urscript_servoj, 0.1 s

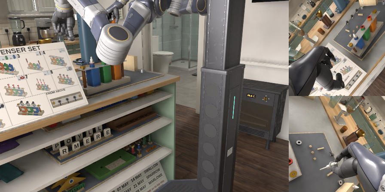R joints 17 91 -67 79 73 -78 20, 555 23 1192, 1 -1 -100, 76 64 0, 1, tips 15 35 124, 16 57 125, 7 46 63, -10 42 56, -22 42 51. L joints 107 69 -54 111 95 -95 -20, 317 426 1155, 0 0 -100, -94 33 0, 22, tips 17 -21 106, 16 -73 108, 6 -43 74, -10 -40 66, -22 -39 60. Torso joints 666. Base. Camera -580 916 1247, 67 -67 -32, -71 -70 -3
servoj([0.2947, 1.5858, -1.1689, 1.3866, 1.2702, -1.3633, 0.3559]) # right
rq_move(251) # right
set_thumb([0.015, 0.035, 0.124]) # right
set_index([0.016, 0.057, 0.125]) # right
set_middle([0.007, 0.046, 0.063]) # right
set_ring([-0.010, 0.042, 0.056]) # right
set_little([-0.022, 0.042, 0.051]) # right
servoj([1.8705, 1.2088, -0.9431, 1.9361, 1.6647, -1.6648, -0.3479]) # left
rq_move(197) # left
set_thumb([0.017, -0.021, 0.106]) # left
set_index([0.016, -0.073, 0.108]) # left
set_middle([0.006, -0.043, 0.074]) # left
set_ring([-0.010, -0.040, 0.066]) # left
set_little([-0.022, -0.039, 0.060]) # left
set_torso([0.666])
set_base([0.000, 0.000, 0.0000])

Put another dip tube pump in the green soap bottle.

servoj([0.1926, 1.6109, -1.1876, 1.4191, 1.2324, -1.3894, 0.4935]) # right
rq_move(255) # right
set_thumb([0.016, 0.050, 0.120]) # right
set_index([0.019, 0.043, 0.120]) # right
set_middle([0.007, 0.045, 0.064]) # right
set_ring([-0.011, 0.042, 0.056]) # right
servoj([1.8694, 1.2112, -0.9408, 1.9353, 1.6672, -1.6658, -0.3462]) # left
set_thumb([0.017, -0.020, 0.107]) # left
set_little([-0.021, -0.039, 0.060]) # left
set_torso([0.665])
set_base([0.000, 0.000, 0.0003])
